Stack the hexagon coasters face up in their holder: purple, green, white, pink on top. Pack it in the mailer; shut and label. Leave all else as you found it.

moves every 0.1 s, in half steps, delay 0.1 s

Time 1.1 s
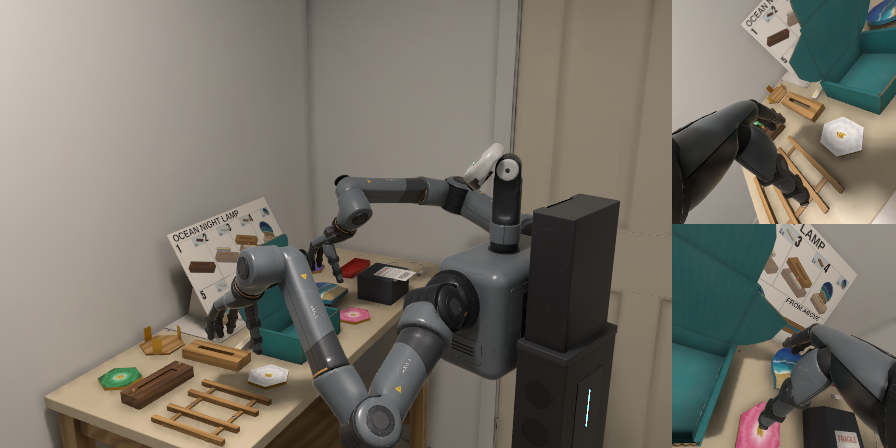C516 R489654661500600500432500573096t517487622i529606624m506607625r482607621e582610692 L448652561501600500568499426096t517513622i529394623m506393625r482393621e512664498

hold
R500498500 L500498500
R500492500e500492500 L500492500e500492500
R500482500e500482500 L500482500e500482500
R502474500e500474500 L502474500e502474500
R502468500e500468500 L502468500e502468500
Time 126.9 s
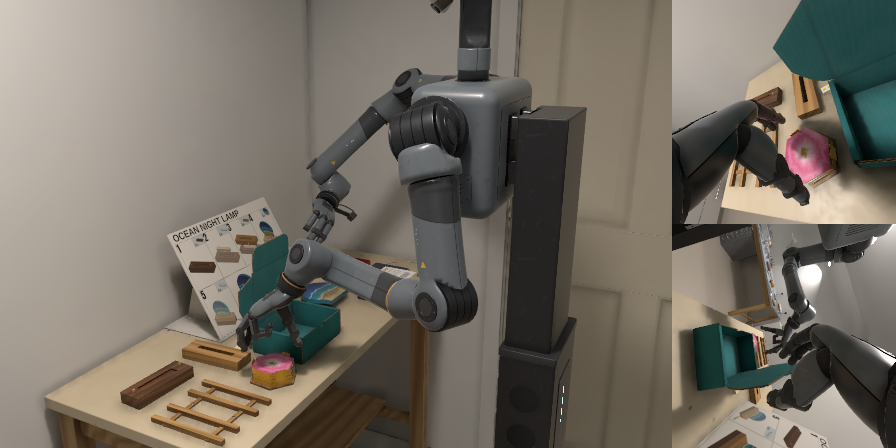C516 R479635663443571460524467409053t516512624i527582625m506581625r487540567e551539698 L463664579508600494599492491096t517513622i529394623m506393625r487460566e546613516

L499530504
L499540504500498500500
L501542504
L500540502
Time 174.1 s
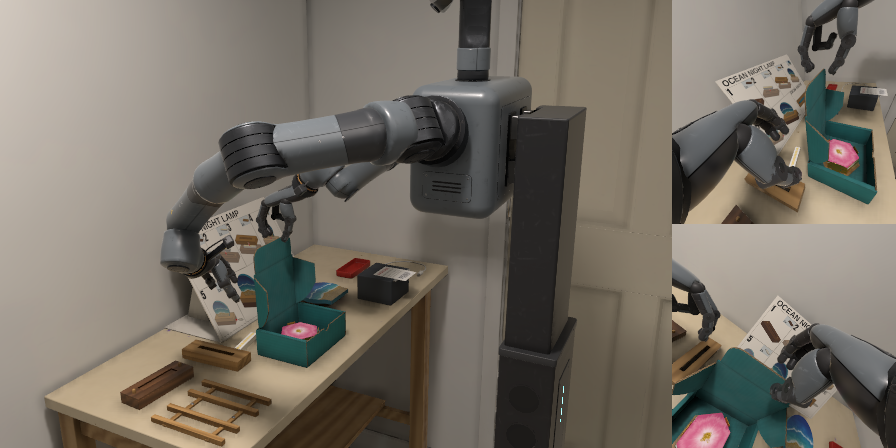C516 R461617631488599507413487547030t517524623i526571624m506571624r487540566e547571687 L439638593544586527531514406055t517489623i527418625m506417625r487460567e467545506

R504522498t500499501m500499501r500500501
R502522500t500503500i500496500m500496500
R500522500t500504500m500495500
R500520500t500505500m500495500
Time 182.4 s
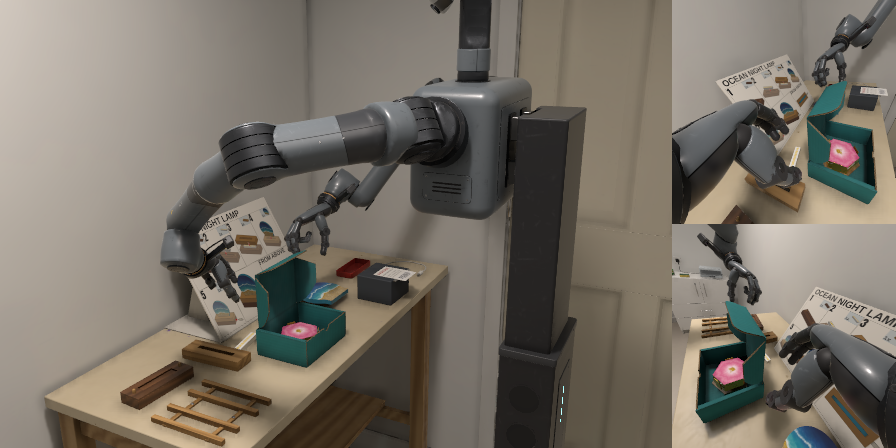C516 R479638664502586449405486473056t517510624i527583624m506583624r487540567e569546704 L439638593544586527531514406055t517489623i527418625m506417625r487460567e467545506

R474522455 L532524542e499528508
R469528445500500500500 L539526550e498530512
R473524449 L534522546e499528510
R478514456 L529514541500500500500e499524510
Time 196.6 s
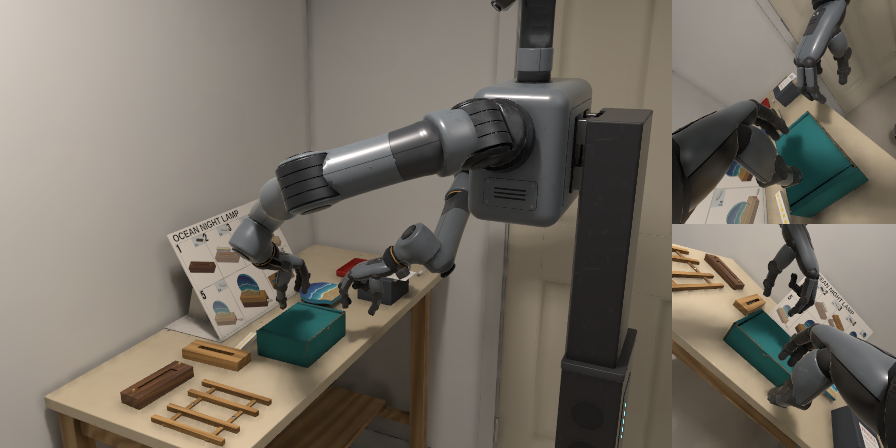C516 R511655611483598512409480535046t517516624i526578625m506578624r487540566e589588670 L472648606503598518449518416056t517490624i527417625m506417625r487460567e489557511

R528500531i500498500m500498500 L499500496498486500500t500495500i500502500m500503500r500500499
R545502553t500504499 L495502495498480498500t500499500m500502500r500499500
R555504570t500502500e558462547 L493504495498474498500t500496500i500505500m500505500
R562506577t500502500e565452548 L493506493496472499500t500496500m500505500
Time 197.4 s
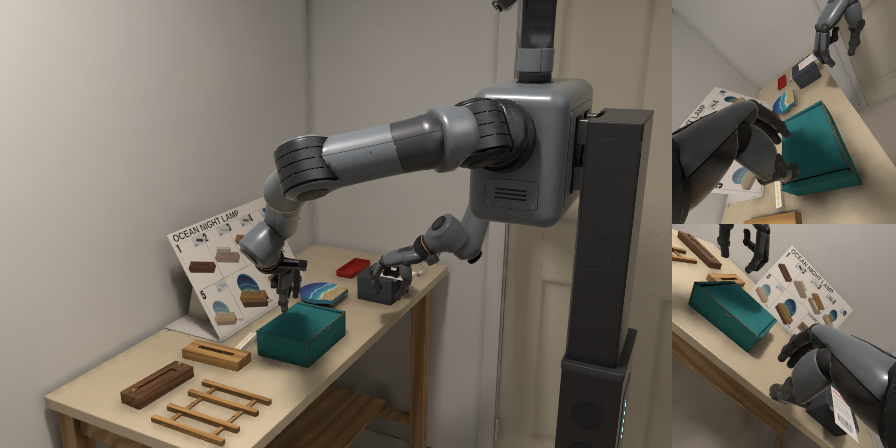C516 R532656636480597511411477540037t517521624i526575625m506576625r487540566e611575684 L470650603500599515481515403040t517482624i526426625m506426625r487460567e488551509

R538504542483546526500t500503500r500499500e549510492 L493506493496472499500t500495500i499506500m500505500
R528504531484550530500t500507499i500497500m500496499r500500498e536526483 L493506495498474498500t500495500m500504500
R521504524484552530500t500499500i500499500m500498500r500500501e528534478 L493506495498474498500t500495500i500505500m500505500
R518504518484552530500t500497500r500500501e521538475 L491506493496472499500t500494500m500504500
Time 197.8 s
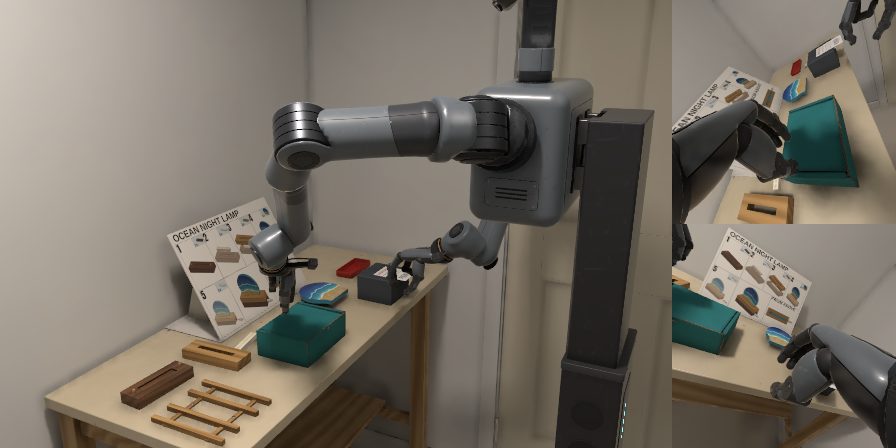C516 R539657645464593509436469571029t517526623i526572625m506572624r487540565e622576683 L468651601499599513501513401028t517477624i525432625m506432625r487460567e486539516

R516504516484550530500t500496500 L491504491496472499500t500494500i500505500m500505500
R518504516484550530500t500499500 L493504491496472499500t500495500m500504500
R518502516484550530500 L493506493496472499500t500495498i500504499m500503499
R516502512482550531500i500499500m500499500e533546456 L493506495496472499500t501485495i499508497m500507497r500500498
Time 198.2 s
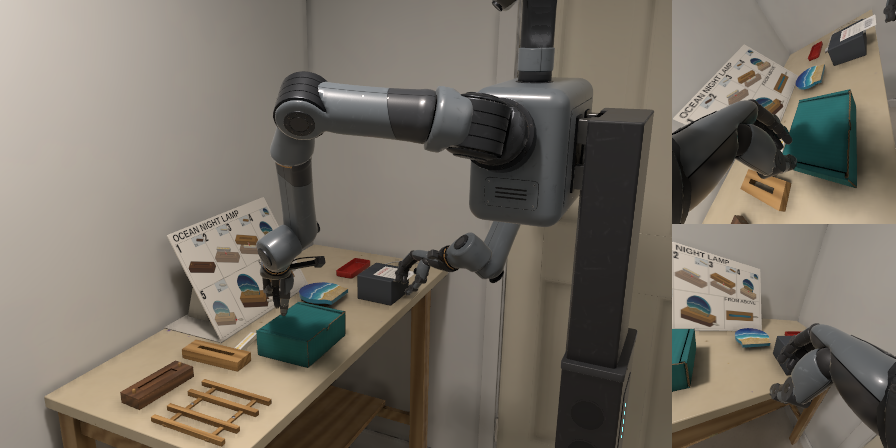C516 R542657649448584514476470592033t517522623i526572625m506572625r487540567e627585677 L466652599498599510523510403016t517470624i525438625m506438625r487460567e486529531

R516504512482552531500i500499500e551554437 L493506493496474499500t500496500i499505500m500505500r500499500
R516504514483552528500t500504500i500498500m500498500r500500499e557556422 L493504493496474499500t499501502i500502501m500503501
R516502514483550528500t500500501i500501500m500499500r500501500e556552414 L493504493496474499500t499503502i500501501m500502501r500500501
R516502512482550531500t500500501i500499500e562556383 L493506491496478499500t500498500i500505500m500504500e516490544
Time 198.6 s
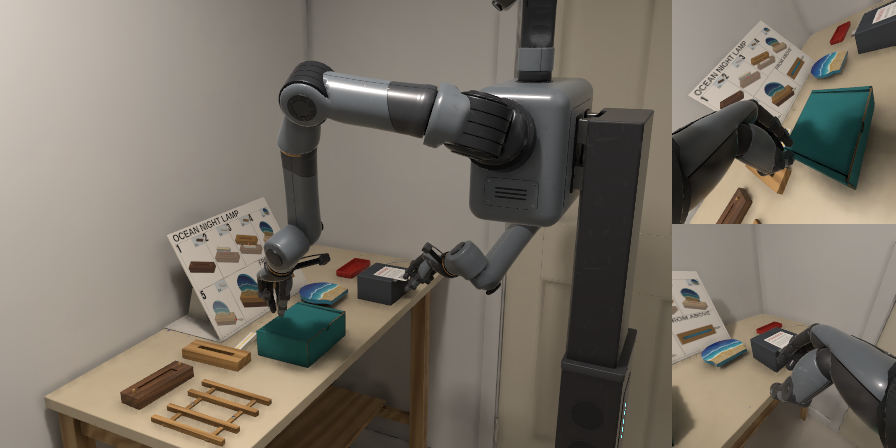C516 R545658653437574525519483597030t517524623i526570625m506570625r487540566e637595664 L464653598497600507543507410006t517465623i524443625m506443624r487459567e489525541

R514502512482550533500t500499500e569554340 L491506491496486499500t500495500m500504500e513494541
R514502514476542533500i500499500e567536310 L493504495498492500500i500505500m500504500e509496525
R516504516468534536500t500501499r500499500e553514298 L498502498500498500500t500496500e503500510
R518502518465530539500t500501500e530494307 Li500502499
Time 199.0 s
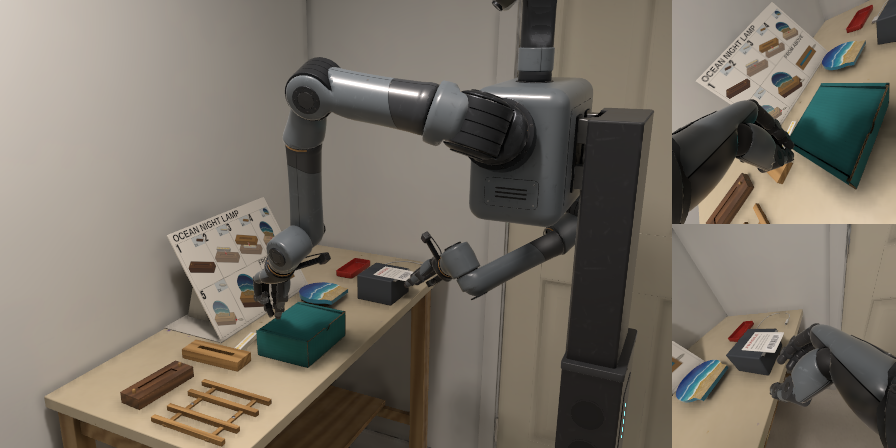C516 R548658656431563535552509585030t517523624i526570625m506570625r487541567e651606632 L462654596497600505552505414000t517461624i524448625m506448624r487460567e491523548

R519500520465526541500t500501500e504482336 Lt501488496i499507497m500505498r500500498
R517500520463526541500i500499500m500499500e488476371 Lt503478491i499512495m500510495r500500497
R515500520463526541500t500501500i500499500e482478407 L500500502t502485494i499508497m500506497r500500497
R512502519463526543500e484484439 Lt501494498i500504498m500501499r500500497
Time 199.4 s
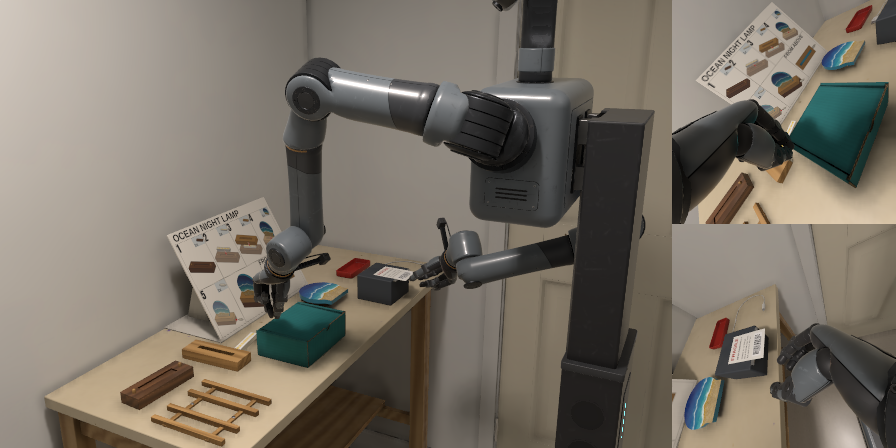C516 R553658661421551535560548565029t517524624i526569625m506570625r487540567e653603596 L463654596497600505551505414000t516457623i524449625m506451623r487460565e491523549

R514502516463526541500e491488461 Lt501499499i500501499m500499500r500500497
R514500516461526541500e497490476 Lt501499499r500500497
R514502516461524541500e500492486 Lr500499498
R514504516461524541500i500499500m500499500e503494494
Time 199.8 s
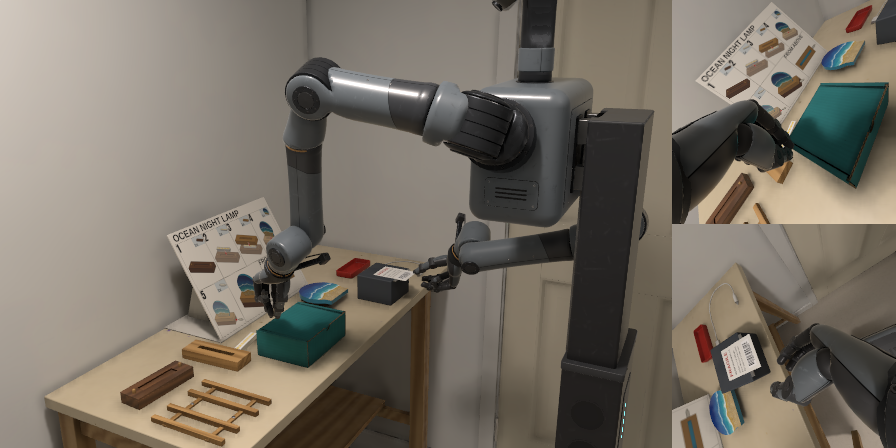C516 R556659665415535538549580535028t517525624i526569625m506569624r487540567e651600586 L463654596497600505551505414000t516459623i524448624m506450623r487460561e491523549

R516502518463524539500e508496499 Li500502500
R521504526464524537500e515498510
R528504531468522532500e521498522 Lr500500501
R528502531475514523500e523496525
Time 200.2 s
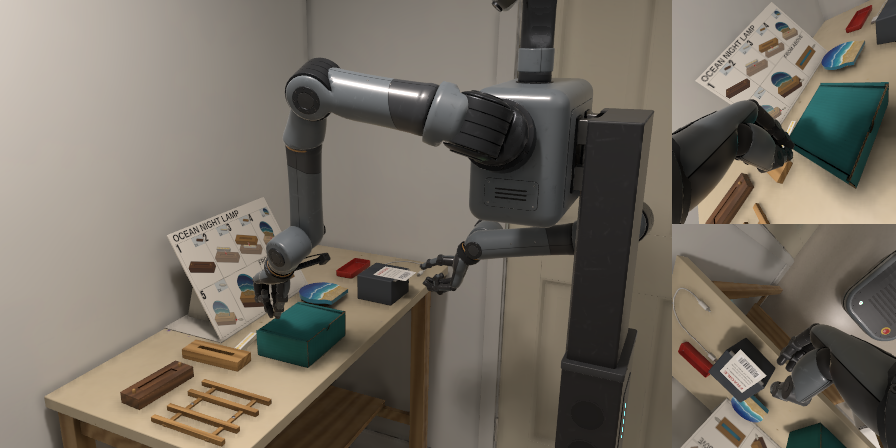C516 R560659670414521547525597503027t517525624i525568625m506568624r487540567e653599586 L462654596497600505551505414000t517459623i524448625m506450623r487459560e491523549

R524502527484508516500
R512502517493504507500
R505500505498502500500
L500500498
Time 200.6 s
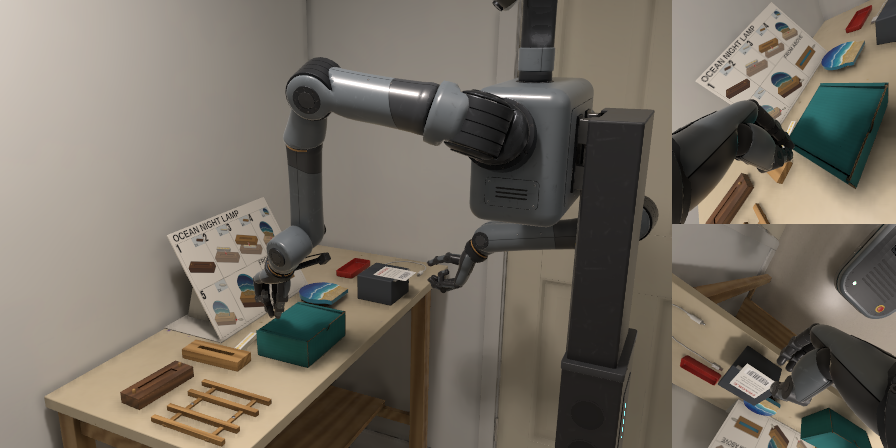C516 R564659675415517550515599491027t517525624i525568625m506568624r487540567e657598590 L463654596497600505551505414000t517459623i524448625m506450623r487459561e491523549

R500500498500500500500
R500500500
Li500502499
hold
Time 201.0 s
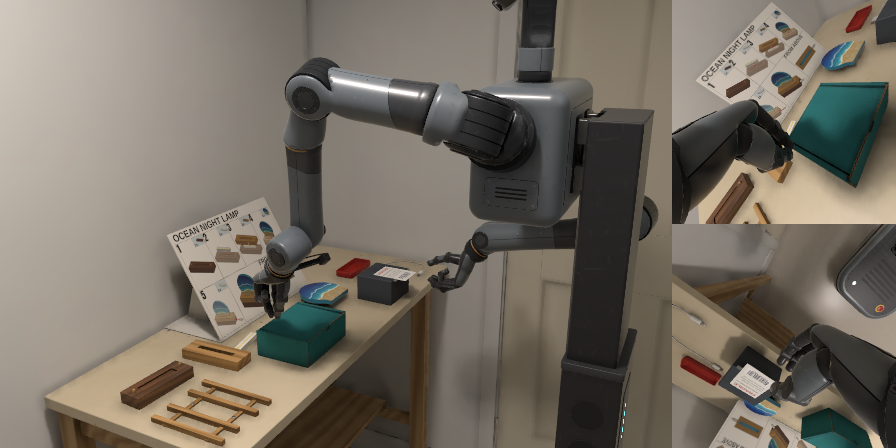C516 R564659675415517550515598491027t517525624i525568625m506568624r487540567e657598590 L463654596497600505551505414000t517459623i524448625m506450623r487459561e491523549

hold
R491508507
R482518516
R473526524
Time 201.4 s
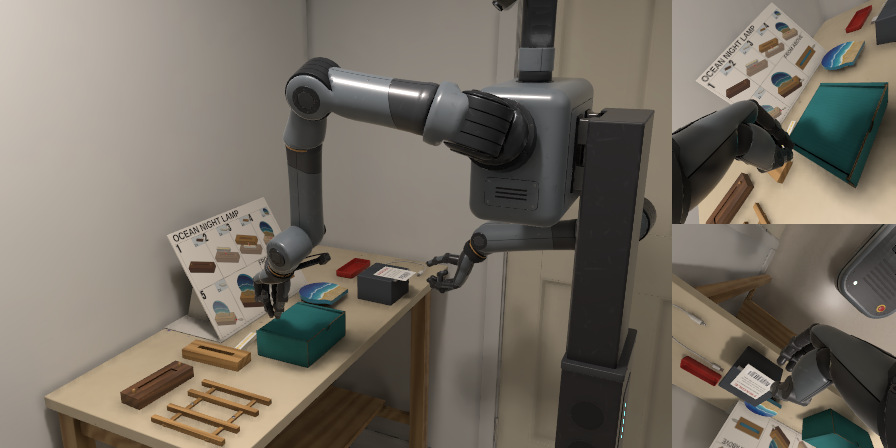C516 R563660676415517550515598491027t517525624i525568625m506568624r487540567e657599591 L463654596497600505551505414000t517459623i524448625m506450623r487459561e491523549

R467530528
R469526528t500505499i500498500m500498500r500500499
R471518524t500502500r500501500 Lt501497500i500503499
R474510517t500503500i500499500
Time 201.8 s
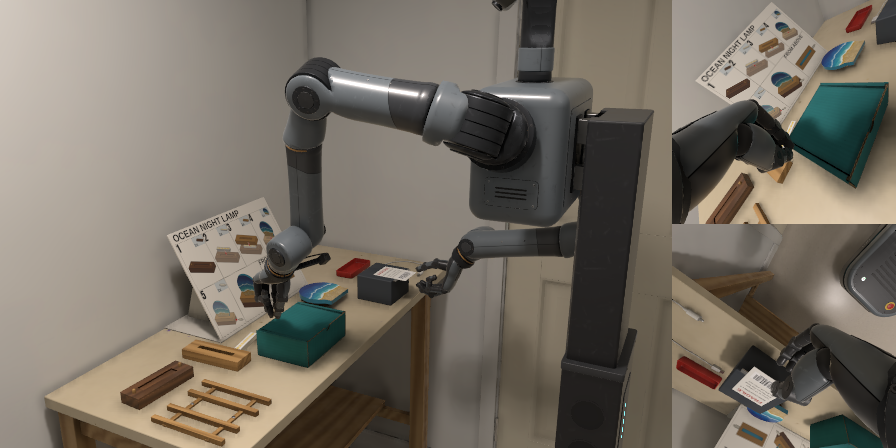C516 R556666682415517550515599491023t517527623i525567625m506567624r487540566e650605596 L463654596497600505551505414000t517459623i524448625m506450623r487459561e491523549

R476504515t500507499i500497499m500497499r500500498
R477500513t500499500i500500501m500500501r500499500
R479500511t500504499i500498499m500498499 Li500502499
R487500508500498500500t500499500i500499500m500499500r500500501 Lt500498499
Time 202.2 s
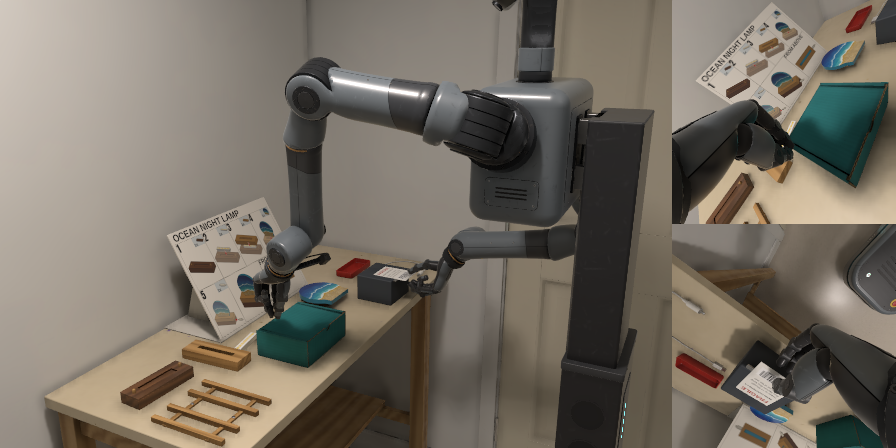C516 R551667685415517550515599491019t517530623i525566625m506566625r487540566e645608600 L463654596497600505551505414000t517459623i524448625m506449623r487459561e491523549

Rt500503499i500498499m500498499
Rt501507498i500496499m500496499r500501498
Rt500499501i500500501m500499501r500500501
Rt500500502i500498501m500497501r500500501
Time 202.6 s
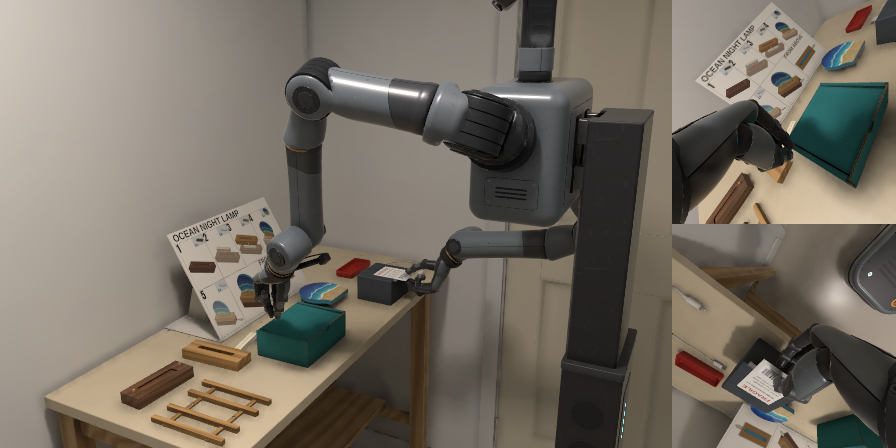C516 R550667686415517549515598491011t517535622i525562623m506562623r487540565e644609601 L463654596497600505551505414000t516459623i524448624m506449623r487459561e491523549

Ri500498501m500497501
Rt500503500i500495500m500495500
Rt500506500i499495500m500495500
Ri499494500m500495500 Lt501497499i500503499
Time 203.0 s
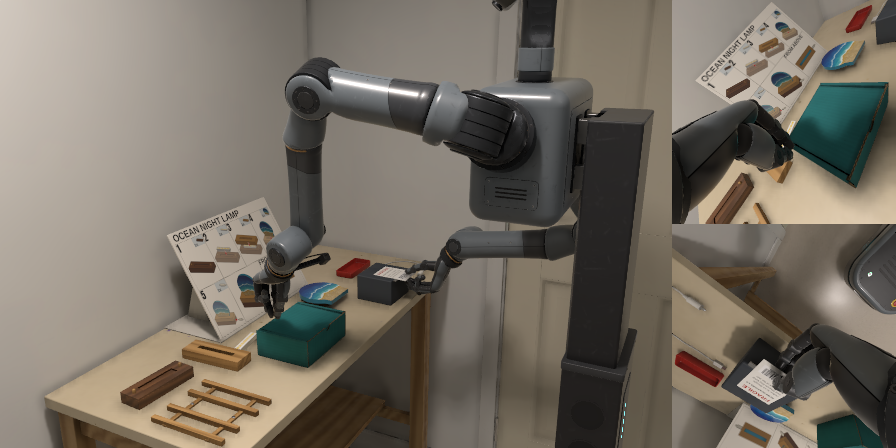C516 R550667686415517549515598491008t517534624i525559625m506558625r487540567e644609601 L463654596497600505551505414000t516459623i524448624m506449623r487459561e491523549

Rt500505500i499494500m500495500
Rt500505500i499494500m500495500
Rt500504499i500498499m500498499
Rt501509496i500496497m500496497r500500498
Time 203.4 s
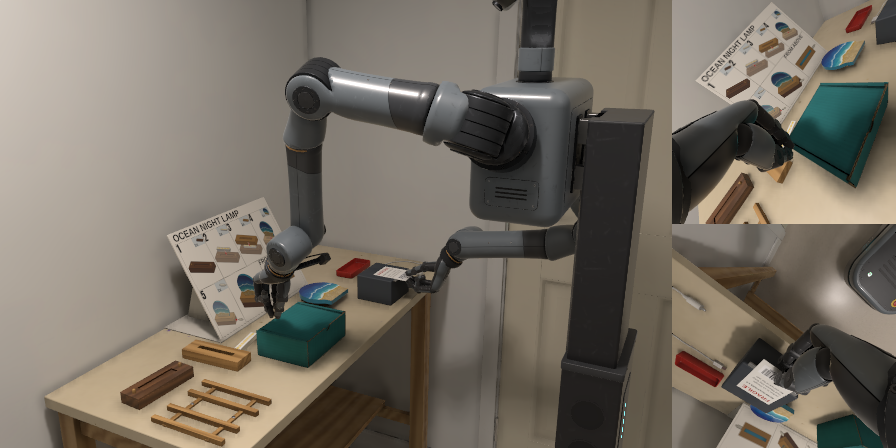C516 R550667686415517549515598491000t517539624i524553625m506553625r487540567e644609601 L463654596497600505551505414000t517459623i524448624m506449623r487459561e491523549

Rt502515494i500494497m500494496r500500497 Li500502499
Rt502515494r500500497 Lt500498499
Ri499493498m500494497r500500497
Rr500500497
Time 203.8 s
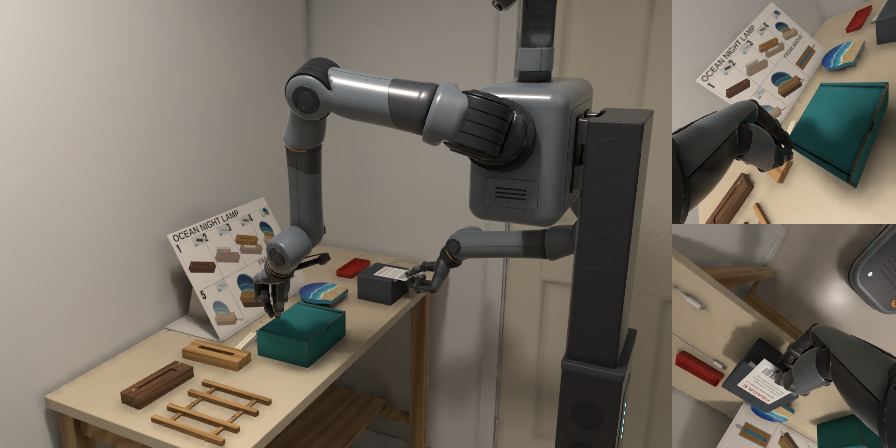C516 R550667686415517549515599491000t517541623i524553624m506553624r487540564e644609601 L463654596497600505551505414000t516459623i524448624m506449623r487459561e491523549

Rr500500497 Li500502500
R502496498r500500497 L500500500500502500500
R502486498 L502500502500508500500t501497499i500503499
R504478498r500501497 L502498502500514500500t501497500i500503499
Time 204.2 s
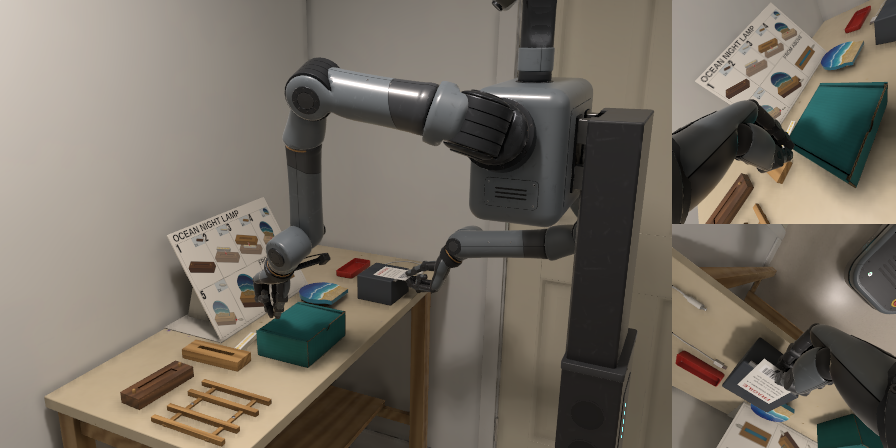C516 R550666686415517549515598491000t517541623i524553625m506553624r487540560e644609601 L463654596497600505550505413000t516459623i524448625m506449623r487459561e491523548

R509470495 L504498501500522500500
R515462490 L504498501500528500500
R519456488r500501499 L504498501500532500500
R508458487502492498500 L502498504500532502500
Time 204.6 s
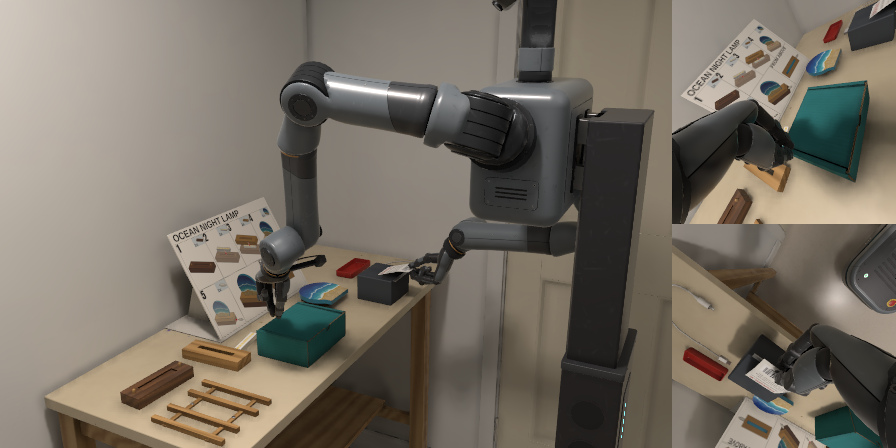C516 R552659685415517549515598491000t517541623i524553625m506553624r487541557e646607599 L464654597499600505533505406000t517459623i524448625m506449623r487459561e489525542

R490466487503478494500 L502500504500530502500
R470472486505464489500e533498566 L502500504502524500500i500502499
R449474480508452487500e523504590 L502500502502516500500
R432474472510444483500e490516578 L500500502500510500500
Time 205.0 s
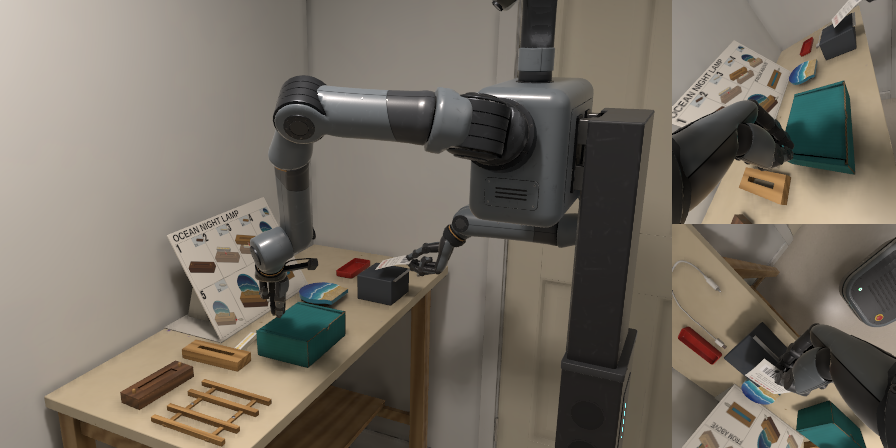C516 R548652680408522532522597498000t517541623i524553625m506553624r487542557e652606604 L464654598499600505513505401000t517459623i524448625m506449623r487459561e486530531

R421474464508442483500e452526552 Lm500501500
R411474453506444485500e443526556
R409476447506450485500e442520570 L500500498
R413482449508454485500e439514572
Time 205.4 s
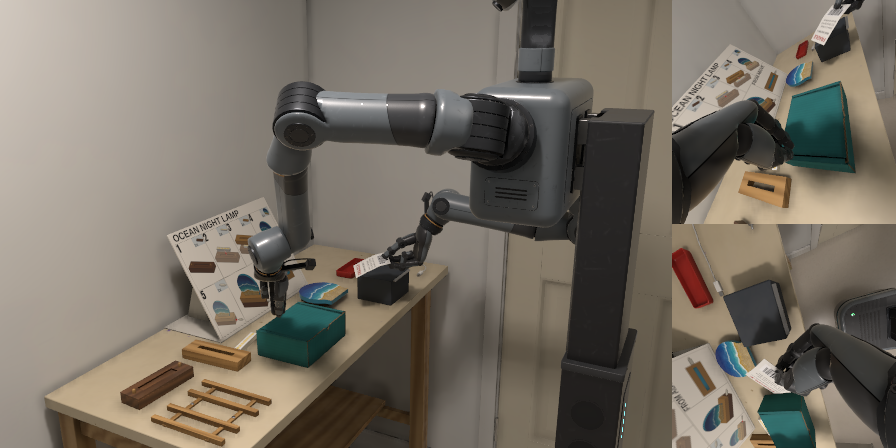C516 R530647670406533493531594516000t517541623i524553625m506553624r487542557e645610619 L464654598499600505510505401000t517459623i524448625m506449624r487459561e486532527

R413484447506456487500e430510567
R412486443506456487500e421508562
R414490440506458487500e414504553
R413494436506456487500e407498548
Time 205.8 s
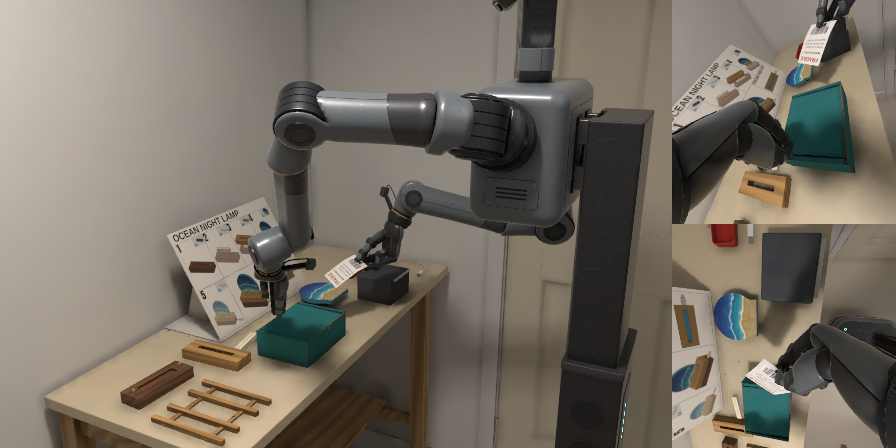C516 R511644657417543465533589532000t517541623i524553625m506553624r487542557e630613634 L465654598499600505510505401000t517459623i524448625m506450624r487459561e486532527

R415498434506456487500e402490541
R419506434506454487500e397484533
R423512429506450485500e392478526
R428518428506452487500e395474515
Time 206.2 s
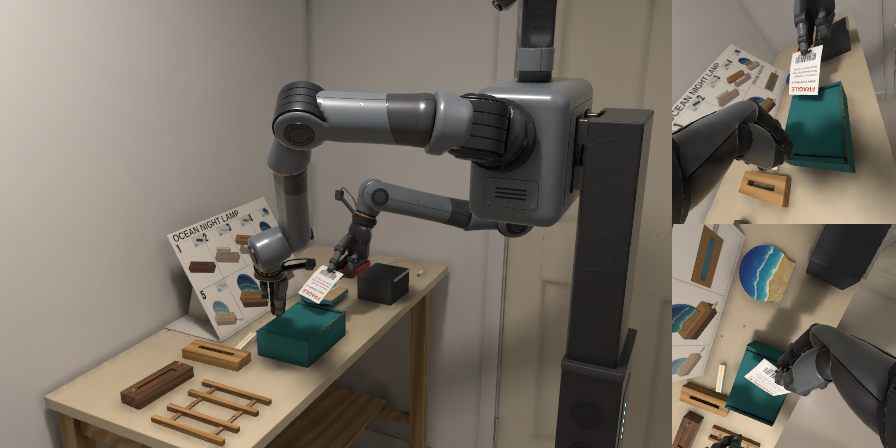C516 R493645641438553442528584547000t517541623i524553625m506553624r487542557e608611643 L464654598499600505510505401000t517459623i524448625m506450624r487459561e486532527

R435524432507460489500
R450524440505472491500e425474497
R468518456503484496500e454480500
R483512476e478490499
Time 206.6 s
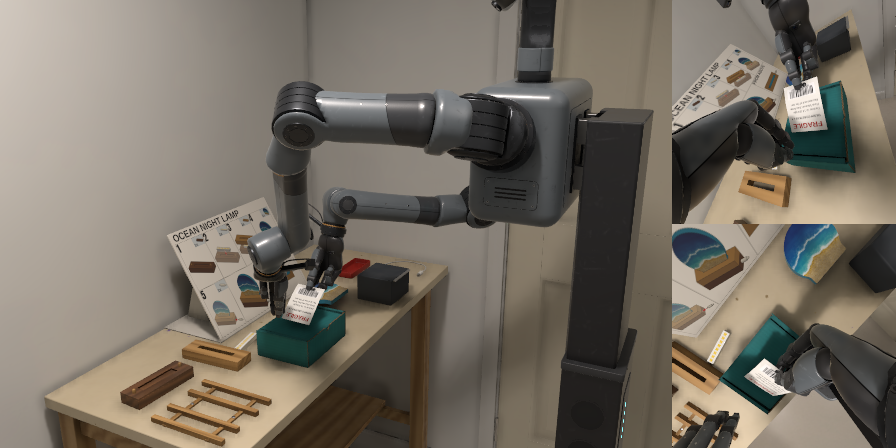C516 R481650627461560430521580557000t517541623i524553625m506553624r487542557e587605645 L464654598499600505510505401000t517459623i524448625m506450624r487459561e486532527

Re492498497
hold
hold
hold
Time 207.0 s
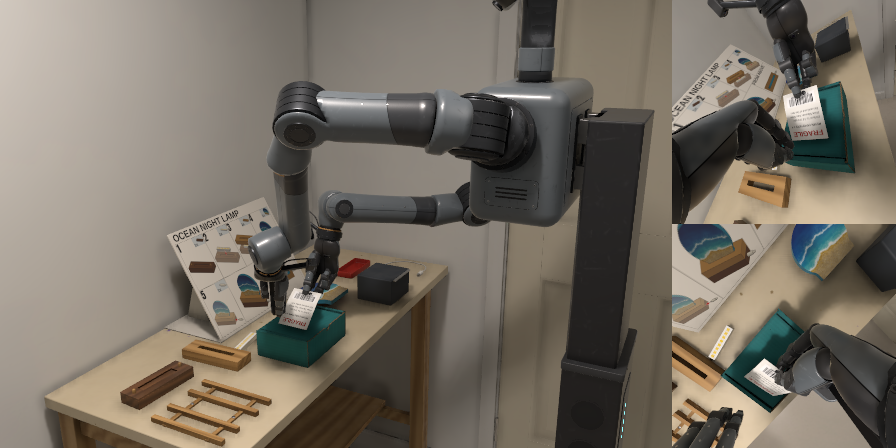C516 R480651625461560430520579558000t517541623i524553625m506553624r487542557e584604644 L465654598499600505510505401000t517459623i524448625m506450624r487459561e486532527

hold
R498510498 L507504507504496498500
R496518497500502500500 L514508518506490497500
R496522499 L522514528507484495500
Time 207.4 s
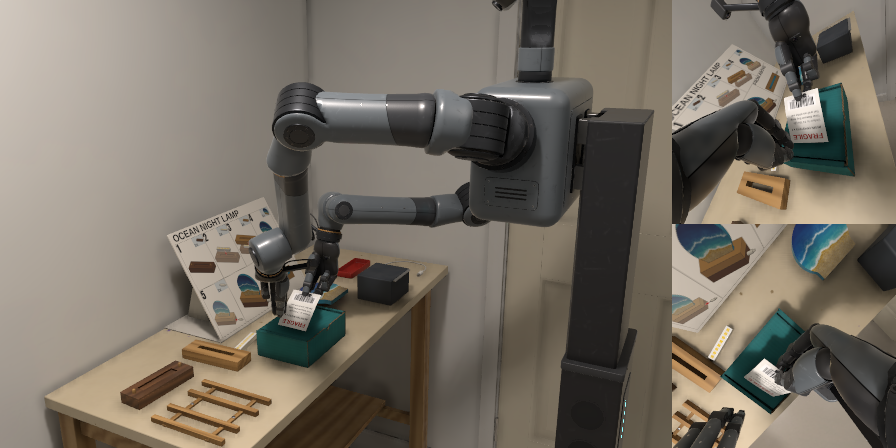C516 R479653624461560430520579557000t517541623i524553625m506553624r487542557e584604644 L466654599500600507513507401000t517459623i524448625m506450624r487459561e486533527

R501524504e499498508 L522516533509482495500
R503526508e502498512 L522520533509482495500
R505524509 L520522528510486497500
R505522507 L517526524506492497500
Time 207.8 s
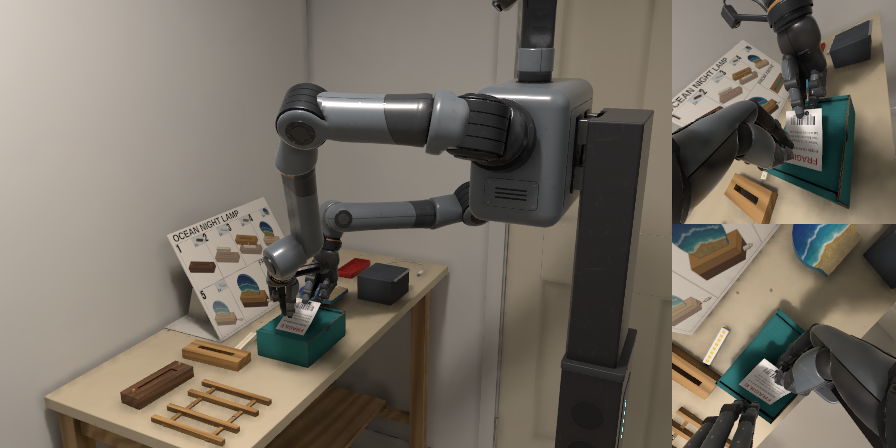C516 R479658625461560431520579557000t517541623i524553625m506553624r487542557e584604645 L470658606502599514526513404000t517459623i524448625m506450624r487459561e487534537

R505520505 L513530521
L508526513
L505520507
R500500500i499492497m500495498r500501499 L502518504
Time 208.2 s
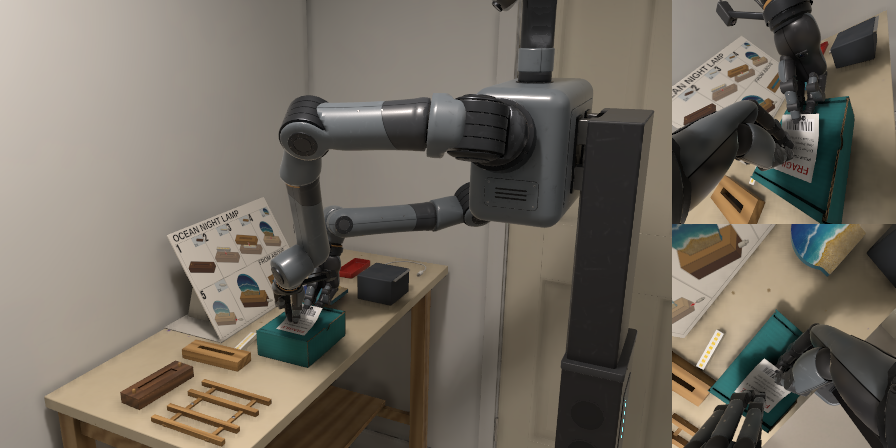C516 R480662626461560431520579557000t517541623i524553625m506553624r487542557e585604645 L472664610503599515528514405000t517459623i524448625m506450624r487459561e488540542

L500516500
L500514500
L502514500
Lt501493498i500505499m500503499
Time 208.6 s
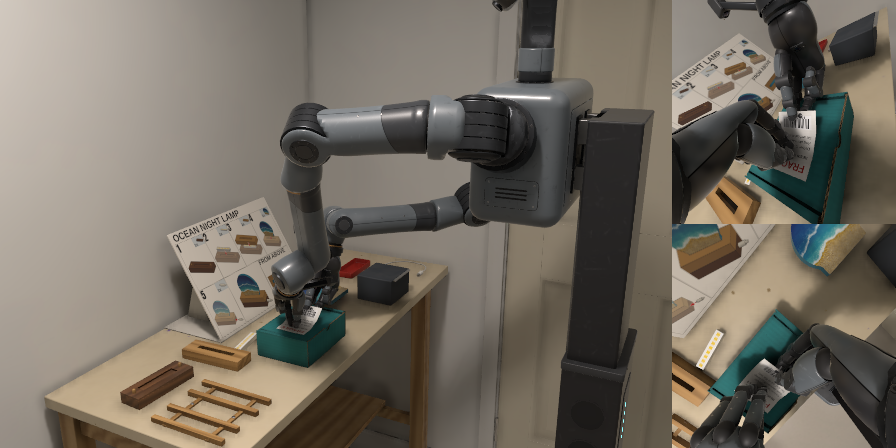C516 R480662626461560431520579557000t517540623i524553625m506552624r486543556e585604645 L472667610503599516528514405000t517459623i524448624m506450624r487459561e488543543

Lt503482492i499511496m500508496
Lt504472486i499516493m500512493r500500498
Lt504472486m500512493
Lr500499497
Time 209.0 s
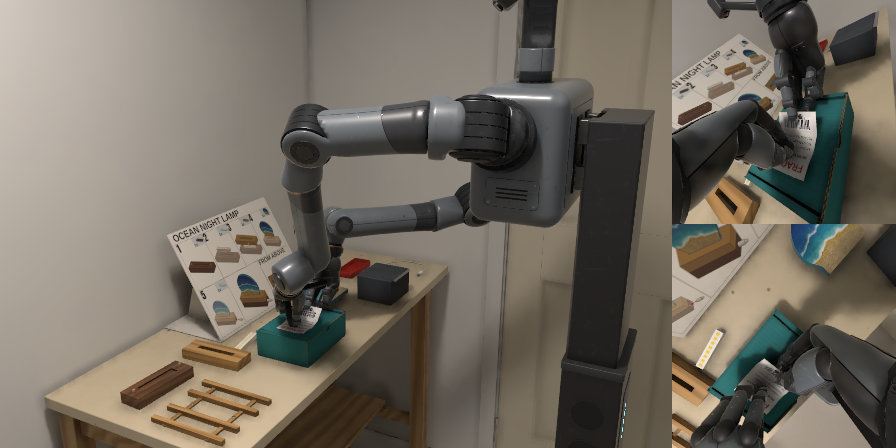C516 R480662626461560431521579557000t517540623i524553625m506552624r486543556e585604644 L473667611503599516528514405000t516456622i524449625m506452623r487459560e488543542

hold
Rt501510496i500494497m500496498 Lr500499498
Rt500504499i500498499m500499499
Rt500499500i500501500m500501500
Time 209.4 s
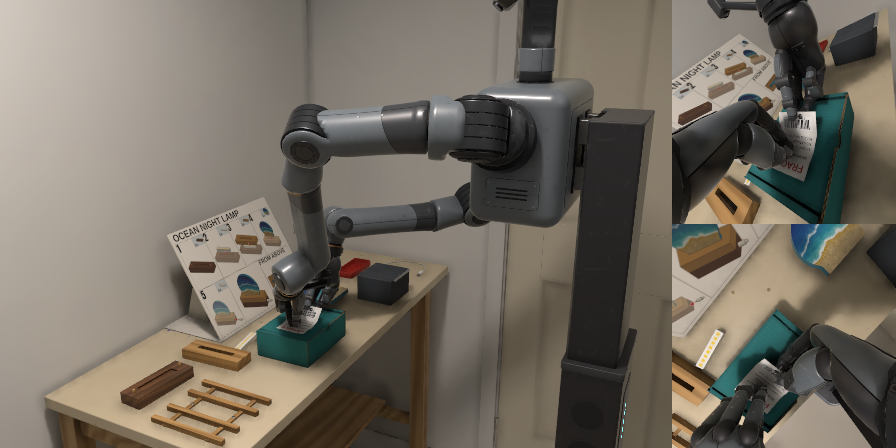C516 R480662626461560431520579557000t517540623i524553625m506553624r486543556e585604644 L473667611503599516528515405000t516456622i524449625m506452623r487458557e488543542

Rt500499500i500501500m500501500
Rt500498500i500502500m500501500
Rt500497500i500502500m500502500
Rt500494500i501507500m500506500r500499502
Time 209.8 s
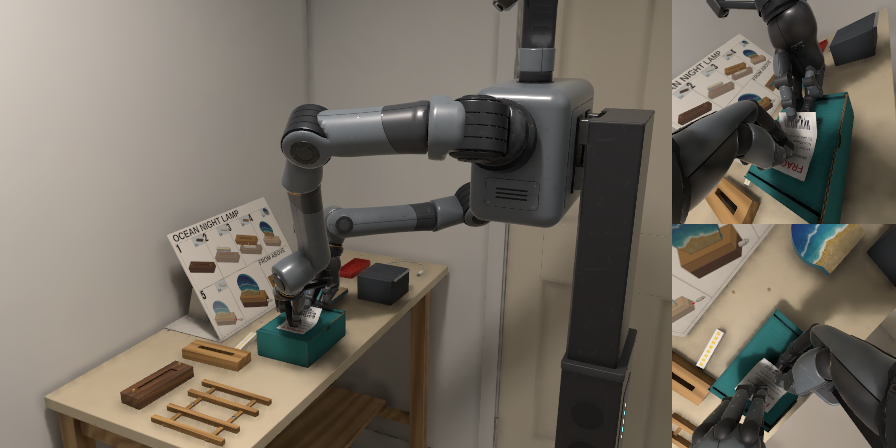C516 R480662626461560431520579557001t517538623i524556625m506555625r486543556e585604644 L473667611503599516528515405000t516456622i524449625m506452623r486458557e488543542

Ri501507499m500507499r500499505
Rt500496500i501506499m500506499r500499505
Ri500504499m500504499r500499505
R501500506m500502500r500499505
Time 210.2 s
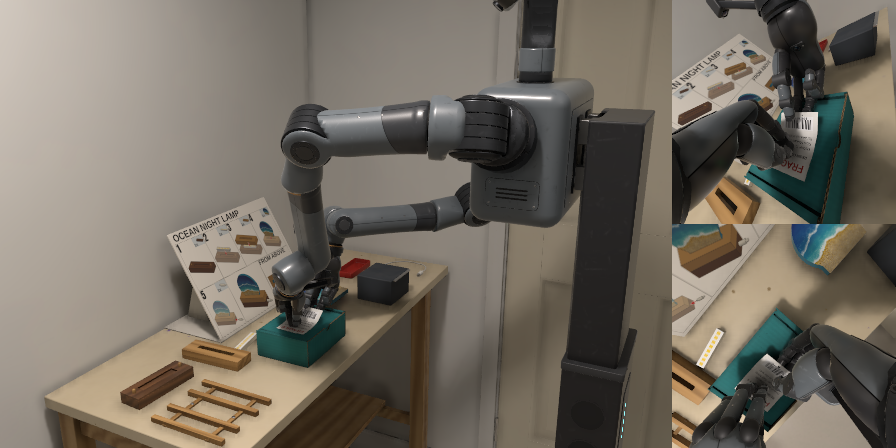C516 R480662626461560430520579557013t517533623i525563624m506562624r487542561e585604644 L473667611503599516528515405000t516456622i524449625m506452623r486458557e488543543

R504500514i500501500r500499504
R506502519i500499500m500501501r500499503
R511502523i500498500m500499500
R513502525i500497500m500499500
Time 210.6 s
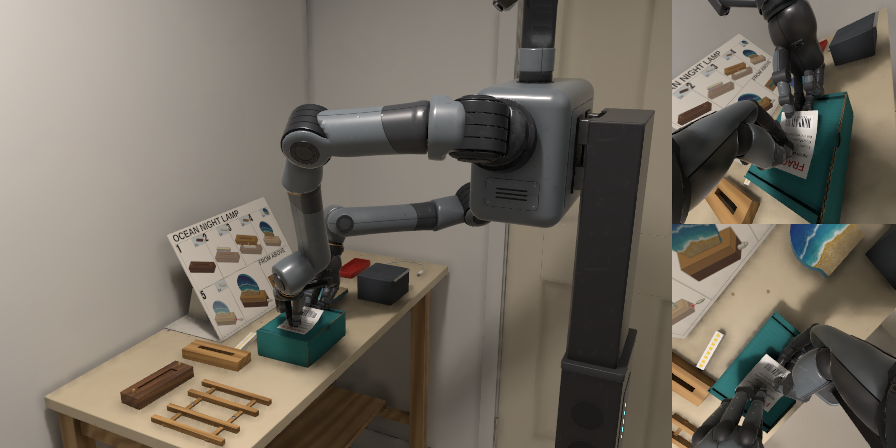C516 R480661627461560430520580557015t517532623i525565624m506564624r487540566e585604645 L473667611503599516528514405000t516456622i524449625m506452623r486458557e488543543

R516500530m500499500
R518498534i500498500m500499500 L499508496
R518496530m500499500
R513498523m500499500
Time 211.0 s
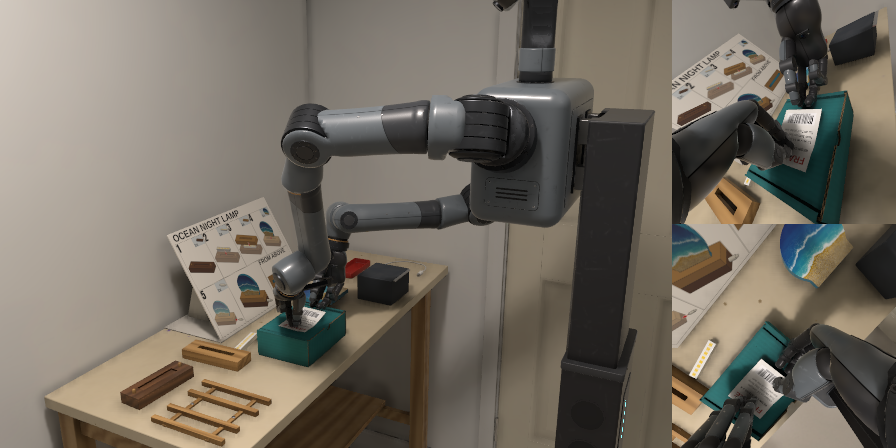C516 R484661634460560431520579557013t517532623i525562624m506563624r487540566e588604647 L473667611502599516528514405000t516455622i524449625m506452623r486458557e488543543

R505500511
hold
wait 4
R498502500
hold
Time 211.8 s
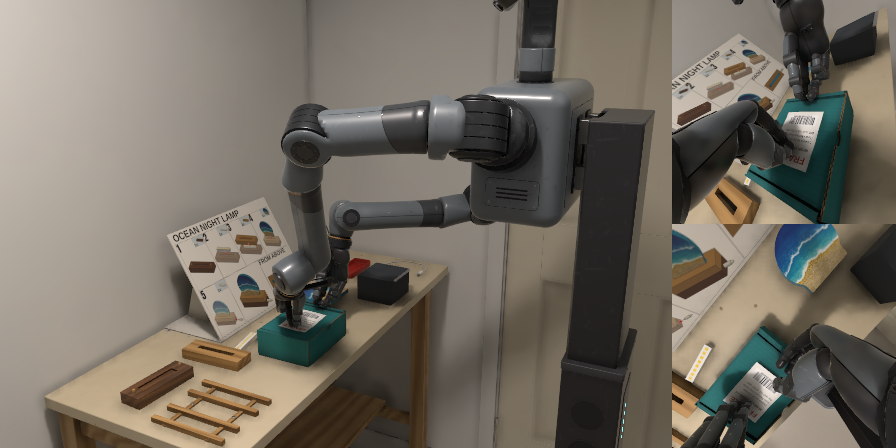C516 R485661636461560431520579557013t517532623i525562624m506562624r487540566e590604649 L473667611502599516528514405000t516455622i524449625m506452623r486458557e488543543

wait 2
R507492507t500497500i500502500m500502500 L500500498
R514484516t500496500i500504500m500503500 L502494500
R521480520t500495500i500505500m500504500 L508490513
R525480521t500497500i500503500 L516490528
